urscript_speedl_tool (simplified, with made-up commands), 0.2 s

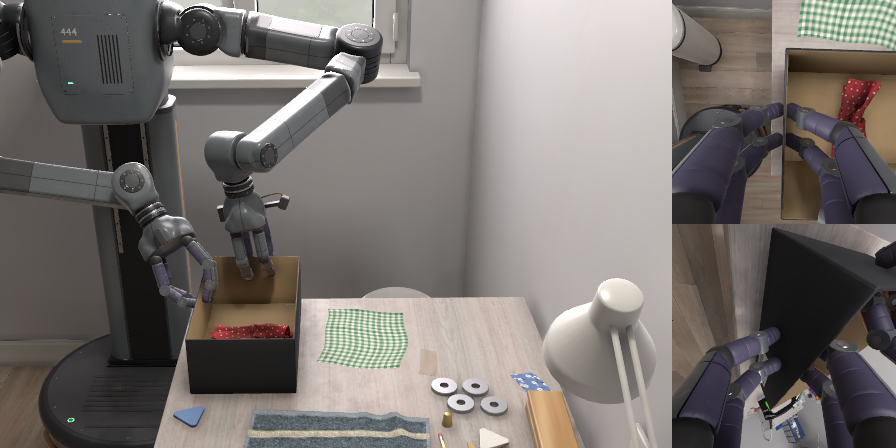R -268 857 1460, 53 74 -42, 85 -46 27, 2, tips 22 -13 176, 22 8 175, -22 8 175, -22 -13 175. L -163 851 1565, 18 98 0, 1 0 -100, 0, tips 22 9 176, 22 -8 177, -22 -9 175, -22 9 176. Camera 1687, 0 43 90, 100 1 0

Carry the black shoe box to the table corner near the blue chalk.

right: speedl(in_tool([0.000, 0.000, 0.000, 0.00, 0.00, 0.00]), a=5)
right: rq_move(243)
right: set_thumb([0.000, -0.015, 0.002])
right: set_index([0.000, 0.012, 0.001])
right: set_middle([0.000, 0.012, 0.001])
right: set_ring([0.000, -0.014, 0.001])
left: speedl(in_tool([0.000, 0.000, 0.000, 0.00, 0.00, 0.00]), a=5)
left: rq_move(250)
left: set_thumb([0.000, 0.014, 0.001])
left: set_index([0.000, -0.018, -0.003])
left: set_middle([0.000, -0.019, -0.003])
left: set_ring([0.000, 0.018, -0.002])
